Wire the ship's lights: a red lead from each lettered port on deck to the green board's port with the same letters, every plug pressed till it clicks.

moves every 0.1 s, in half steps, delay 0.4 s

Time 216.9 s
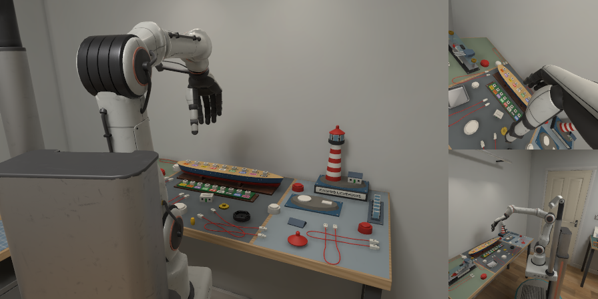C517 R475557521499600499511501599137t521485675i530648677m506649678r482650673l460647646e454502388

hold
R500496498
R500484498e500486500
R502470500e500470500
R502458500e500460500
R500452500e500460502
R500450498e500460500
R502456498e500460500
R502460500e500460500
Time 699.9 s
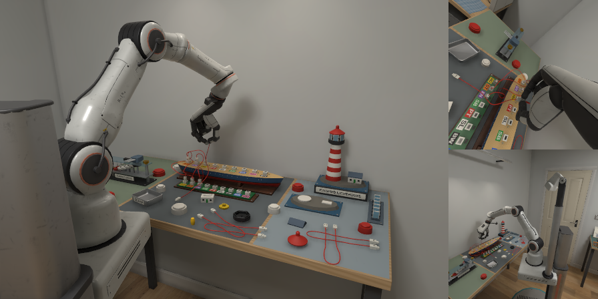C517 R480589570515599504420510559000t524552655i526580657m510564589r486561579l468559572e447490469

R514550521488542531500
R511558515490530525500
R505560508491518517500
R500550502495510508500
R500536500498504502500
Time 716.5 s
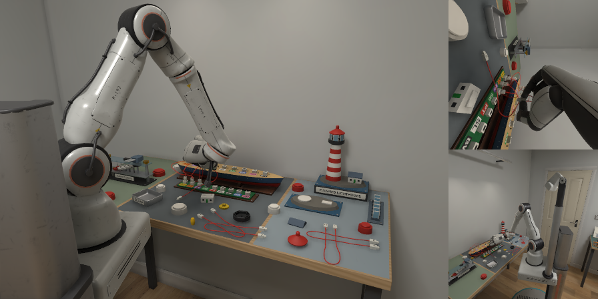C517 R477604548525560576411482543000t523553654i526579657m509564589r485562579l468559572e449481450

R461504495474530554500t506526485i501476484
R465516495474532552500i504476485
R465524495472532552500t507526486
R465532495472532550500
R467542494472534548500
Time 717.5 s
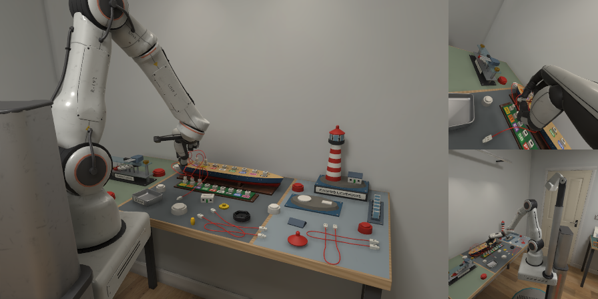C517 R453599541486593534482463591000t522553654i527579656m509564589r485562579l468559572e431472439

R486578497479512520500
R494558498489504509500
R498540498494502502500
R500526498
R500518498500500498500t506525486i504477485l501500500
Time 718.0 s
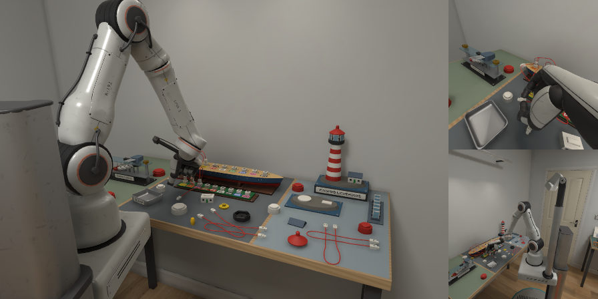C517 R443621539455588515518493598000t522553654i527579656m509564589r485562579l468559572e440479454

R500510498t505521489i503480488m500500499r500500499l501500499
R500506498t505517492i503484491m500501497r500501498l500501498
R498504498t504512495i501488494m500501498
Ri497489494l501500500
R500502498t504515493i495487493m500499502r500500501
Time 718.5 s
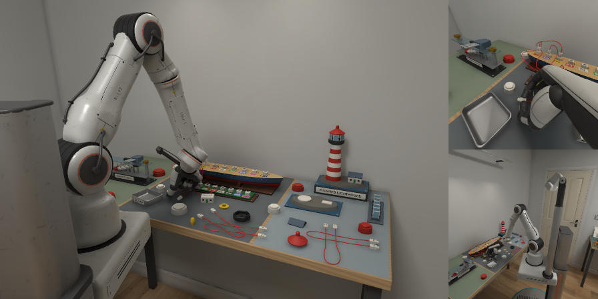C517 R442632539451586510520500598000t522553654i527579656m509564589r485562579l468559572e445485462

Rt505517491i501483490r500499501l501499502
R498502498t505520490i504481489
Rt505522488i505479487
Rt505525487i504476485
Rt505523488i505478486m500500501r500500501
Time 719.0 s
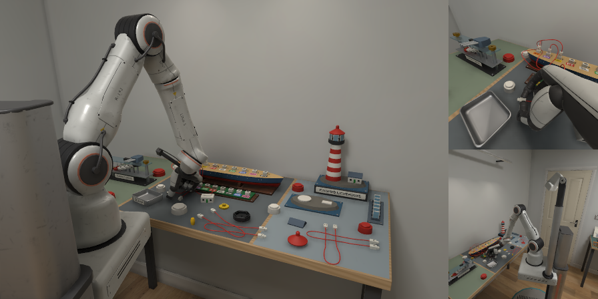C517 R442633538451587510520500598000t522553654i526580657m509565587r485562578l468560571e446486463

Rt504514493i503487492m500498506r500500504l502498504
Rt502501499i500499498m500497511r501495507l502496506
Rt502495501i499506500m500496512r500496511l501499508
Rt502494501i499506500m500500509r500498509l500499505
Rt501494501i499505500m499501506r500500506
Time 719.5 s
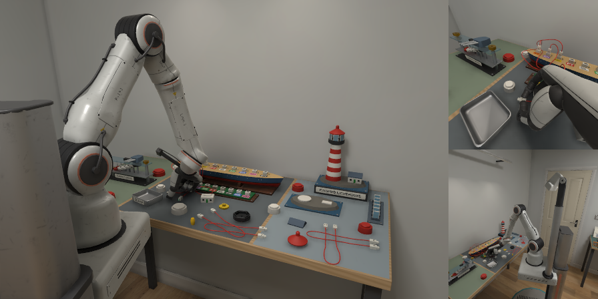C517 R442633538451587510520500598000t523553654i526579657m509564588r485561579l468559572e446486463

Ri500502500r500500503l500500502
Rt500497501r500500502l501500502
Ri500499500l501500502
Rt499499501l501500502
Rt499502500
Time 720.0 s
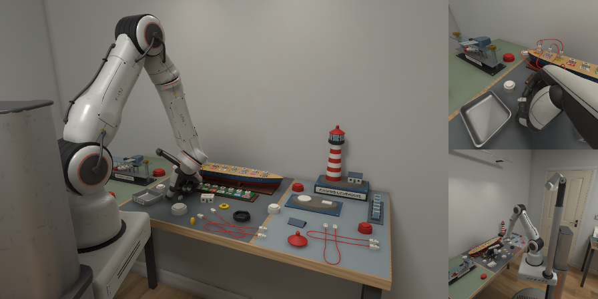C517 R442633538451587510520500598004t525548654i525586656m509561603r486557592l469556581e446486463

Rt500507498i501495498m500501497r500501497l501500499
Rt500511496i501491496m501500495r500500496l501500496
Rt499499501i499500501m500500502r500500501l500499501
Rt499495502i499503502m500500503l500500502
Rt499494502i499504502l500500503
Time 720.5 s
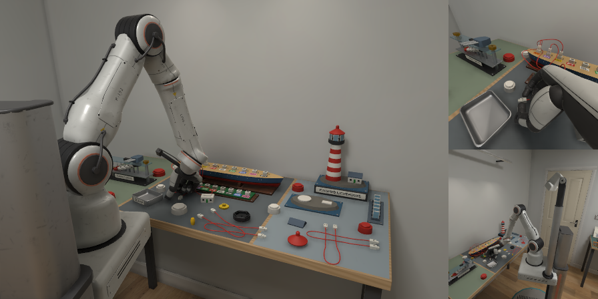C517 R441633538451587510520500598006t525547655i525587656m508561605r486557594l470556584e446486463

Rm500501502
Rt500497501
Rm500500501
hold
Rt499498501i500499500
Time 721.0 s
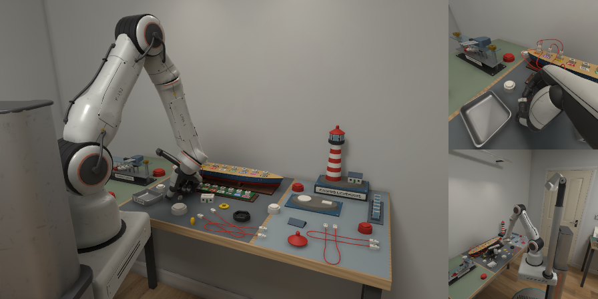C517 R442633538451587510520500598004t524549654i525586657m509561604r486557594l470556584e446486463

R500498498
R502496498t499499501
R504496498
R506496500
R504500500t500502500
